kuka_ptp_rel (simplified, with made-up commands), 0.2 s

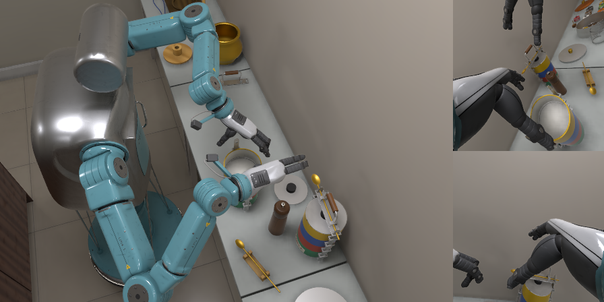R joints 34 64 4 130 60 -57 57, 516 -283 378, 52 53 -67, 84 -17 52, 96, tips 15 -12 123, 21 106 124, 4 106 125. L joints 113 -1 -87 96 65 -75 78, 448 -155 280, 5 -11 -99, -89 45 -9, 96, tips 16 26 116, 19 -118 117, 4 -97 118. Torso joints 277. Base. Camera 289 -793 1247, 9 55 -83, 99 -15 1

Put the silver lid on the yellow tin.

L: GRIP(74.0)
L: SET_thumb({thumb_x -0.3, thumb_y -7.6, thumb_z 3.6})
L: SET_index({index_x -2.0, index_y 6.8, index_z 3.7})
L: SET_middle({middle_x 1.7, middle_y 26.4, middle_z -29.3})
